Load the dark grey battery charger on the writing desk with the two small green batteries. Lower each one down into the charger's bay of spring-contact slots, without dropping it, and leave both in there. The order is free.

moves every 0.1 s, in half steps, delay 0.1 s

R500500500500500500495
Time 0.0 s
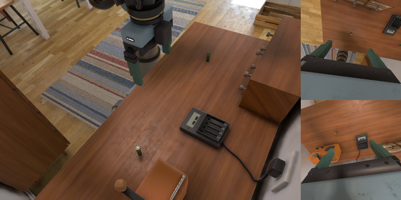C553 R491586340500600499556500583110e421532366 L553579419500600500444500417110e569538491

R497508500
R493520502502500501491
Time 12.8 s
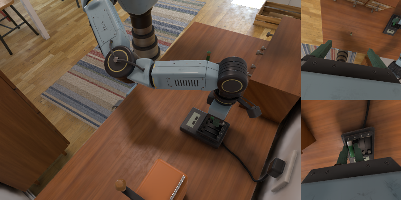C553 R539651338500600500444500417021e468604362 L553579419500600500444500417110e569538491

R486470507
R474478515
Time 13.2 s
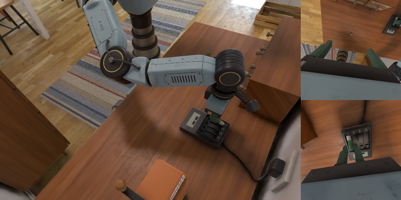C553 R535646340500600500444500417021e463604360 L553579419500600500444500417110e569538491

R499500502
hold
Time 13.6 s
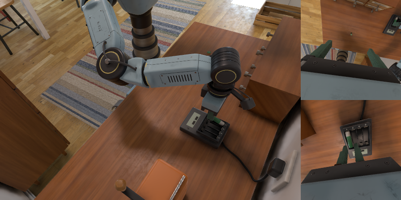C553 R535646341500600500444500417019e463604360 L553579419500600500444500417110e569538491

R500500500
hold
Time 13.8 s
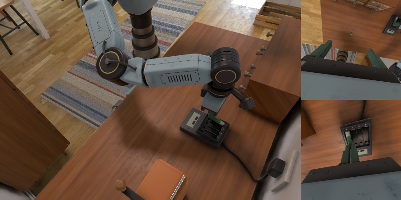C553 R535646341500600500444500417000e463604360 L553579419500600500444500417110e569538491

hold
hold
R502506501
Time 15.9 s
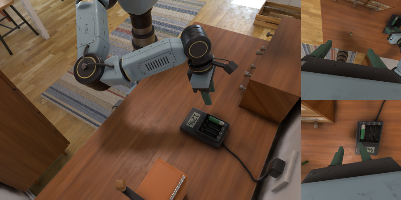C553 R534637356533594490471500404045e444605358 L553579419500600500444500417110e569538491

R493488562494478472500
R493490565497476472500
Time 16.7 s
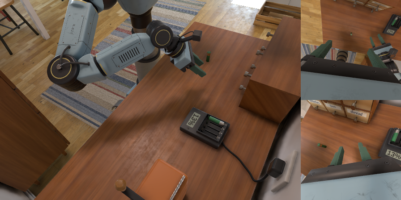C553 R532635386571571504505500400045e422607361 L553579419500600500444500417110e569538491

R498508568504476473500
R498512566504476473500
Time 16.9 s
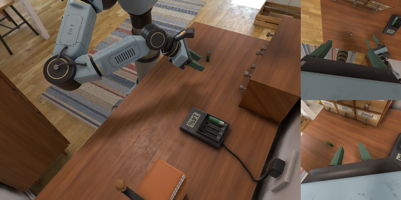C553 R532636394577563512515500401045e419608363 L553579419500600500444500417110e569538491

R499514564507476472500
R500518560507476472500
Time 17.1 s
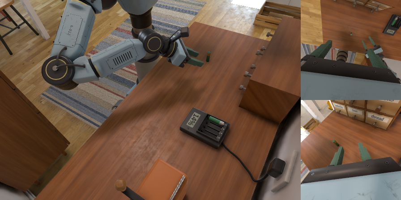C553 R531637401582554520524500403045e416610365 L553579419500600500444500417110e569538491

R503522557509476474500
R505526553510478475500
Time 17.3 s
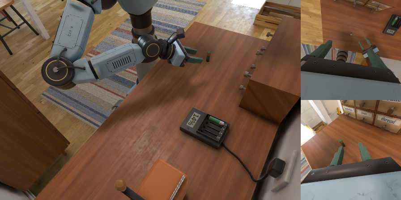C553 R532640407584545529533500406045e415612366 L553579419500600500444500417110e569538491

R509536549511480478500
R513544544509484479500
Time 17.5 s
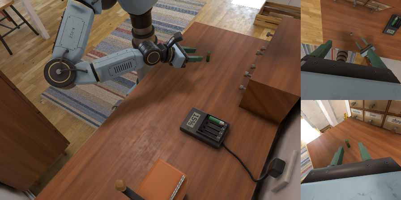C553 R533644413585536537540500408045e416614367 L553579419500600500444500417110e569538491

R514542530505490488500
R512534517
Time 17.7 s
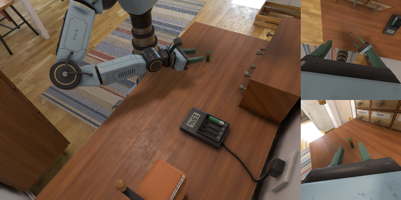C553 R534648417586531542544500410045e419617368 L553579419500600500444500417110e569538491

R506518508
hold
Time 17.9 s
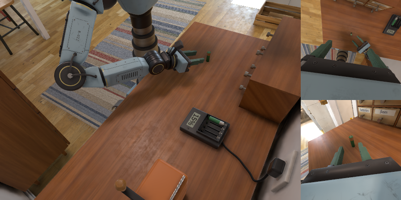C553 R535651418585531542544500410045e420618368 L553579419500600500444500417110e569538491

hold
hold
hold
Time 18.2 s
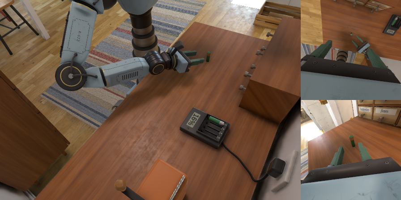C553 R535651418585531542544500410045e420618368 L553579419500600500444500417110e569538491

R506500499
R513502503
R525506508
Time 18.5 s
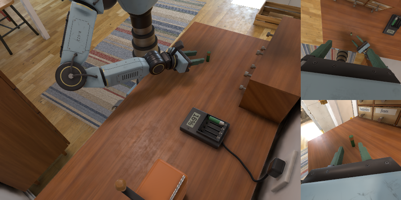C553 R536651418585531542544500410045e421619369 L553579419500600500444500417110e569538491

R534508510
R534510512
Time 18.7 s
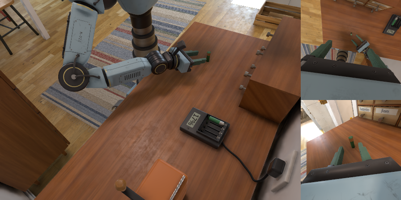C553 R539651419585531542544500410045e424622370 L553579419500600500444500417110e569538491

R531510513500500500481
R525508510
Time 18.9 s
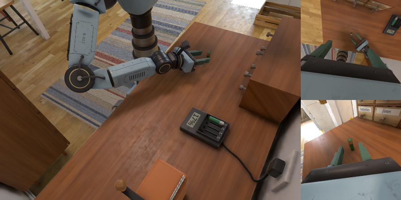C553 R543653420585531542544500410045e427625371 L553579419500600500444500417110e569538491

R515506507
R507504504
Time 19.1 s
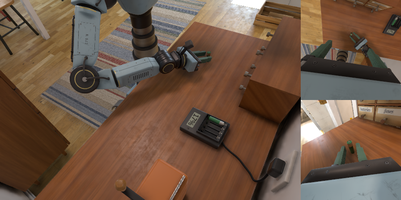C553 R546653421585531542544500410026e429626372 L553579419500600500444500417110e569538491

hold
hold
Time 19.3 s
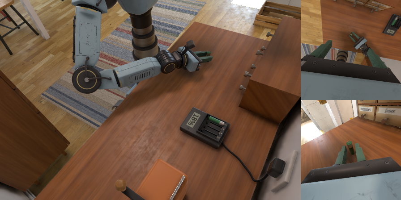C553 R546654421585531542544499410026e429627372 L553579419500600500444500417110e569538491

R500498500500500500474
hold
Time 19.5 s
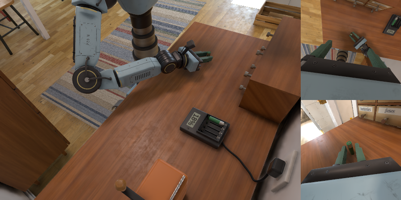C553 R546654421585531542544499410026e429627372 L553579419500600500444500417110e569538491

hold
hold
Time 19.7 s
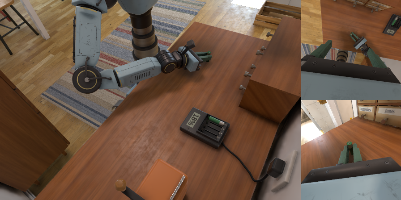C553 R546654421585531542544499410013e429627372 L553579419500600500444500417110e569538491

hold
hold
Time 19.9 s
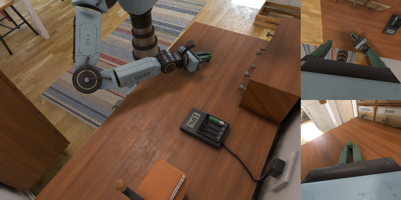C553 R546654421585531542544499410013e429627372 L553579419500600500444500417110e569538491

R498488496502502501507
R499474489499504504500
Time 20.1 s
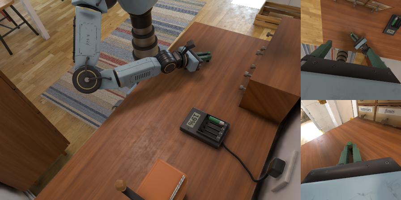C553 R546652421585531542544500410013e429627372 L553579419500600500444500417110e569538491

R499470476494510511500
R498472462490518518500
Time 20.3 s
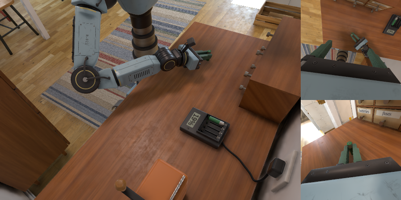C553 R546649418586535538541500409013e428627373 L553579419500600500444500417110e569538491

R495476452491522524500e499498502
R496478445491522526500
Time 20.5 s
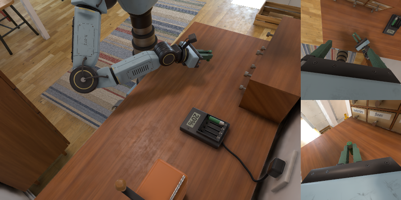C553 R545646413585544530533500406013e428627373 L553579419500600500444500417110e569538491

R495480437491522526500
R493482432494524526500
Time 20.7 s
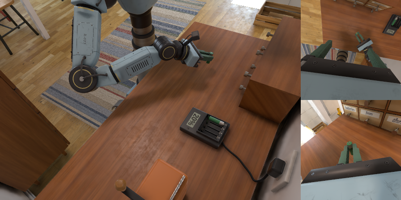C553 R545644406582553521525500403013e429625372 L553579419500600500444500417110e569538491

R492484428494524526500
R491486426494522526500
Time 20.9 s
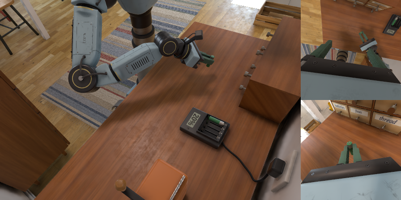C553 R544642399578562513516500401013e431623369 L553579419500600500444500417110e569538491

R491486420496522527500
R491488417497522529500
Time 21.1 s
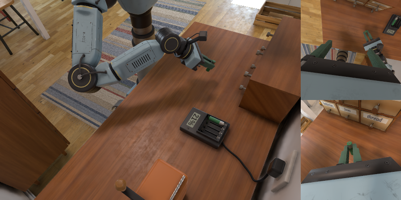C553 R542641390572569505507500400013e433620367 L553579419500600500444500417110e569538491

R489490416500522528500
R489490416500522528500
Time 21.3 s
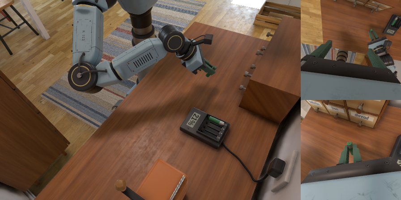C553 R541640381564577500499501400013e435617364 L553579419500600500444500417110e569538491

R487492415500522528500
R489494416501522527500
